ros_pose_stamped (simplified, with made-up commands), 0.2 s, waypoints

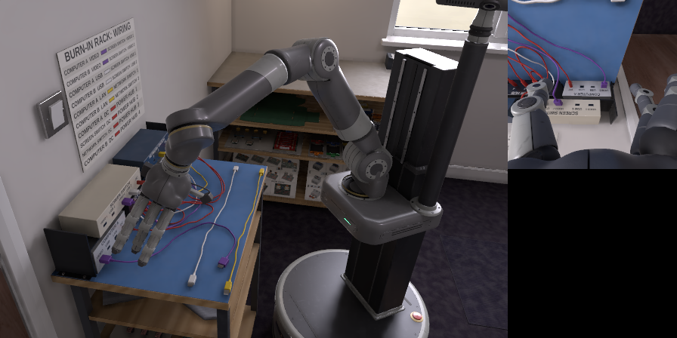R 726 70 134, 32 -21 -92, 57 82 0, 144, tips 0 -85 177, 30 124 157, 0 82 179, -30 125 157. Base. Camera 811 855 756, -34 -78 -52, -92 38 3
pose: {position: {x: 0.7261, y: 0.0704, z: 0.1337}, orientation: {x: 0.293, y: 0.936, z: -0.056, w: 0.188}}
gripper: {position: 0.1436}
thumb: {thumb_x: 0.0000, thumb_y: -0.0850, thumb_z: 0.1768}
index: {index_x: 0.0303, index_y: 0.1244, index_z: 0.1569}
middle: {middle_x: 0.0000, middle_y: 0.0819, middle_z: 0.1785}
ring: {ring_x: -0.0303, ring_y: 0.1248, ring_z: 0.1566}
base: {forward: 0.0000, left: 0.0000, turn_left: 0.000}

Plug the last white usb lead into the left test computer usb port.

pose: {position: {x: 0.6677, y: 0.0081, z: 0.1337}, orientation: {x: 0.414, y: 0.903, z: -0.040, w: 0.113}}
gripper: {position: 0.1150}
thumb: {thumb_x: 0.0000, thumb_y: -0.0726, thumb_z: 0.1763}
index: {index_x: 0.0303, index_y: 0.1246, index_z: 0.1576}
middle: {middle_x: 0.0000, middle_y: 0.0636, middle_z: 0.1782}
ring: {ring_x: -0.0303, ring_y: 0.1247, ring_z: 0.1567}
base: {forward: 0.0003, left: -0.0001, turn_left: 0.000}
